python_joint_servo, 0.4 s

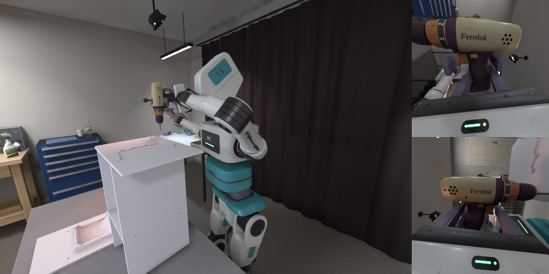R joints 119 74 -80 109 1 59 44, 313 -121 704, -10 99 1, -10 0 -99, 90. L joints 128 32 -85 118 4 1 48, 281 -166 722, 0 -100 9, 19 9 98, 47. Torso joints 399. Base. Camera 537 785 703, -41 -88 -22, -90 43 -3
right.servo_j([2.078, 1.284, -1.402, 1.900, 0.024, 1.036, 0.760])
right.gripper.move(0.090)
left.servo_j([2.242, 0.557, -1.485, 2.053, 0.071, 0.016, 0.834])
left.gripper.move(0.047)
torso.move(0.399)
base.move(0.000, 0.000, 0.000)

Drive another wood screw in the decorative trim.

right.servo_j([2.066, 1.298, -1.402, 1.918, 0.025, 1.032, 0.747])
left.servo_j([2.229, 0.557, -1.482, 2.065, 0.063, 0.005, 0.824])
left.gripper.move(0.037)
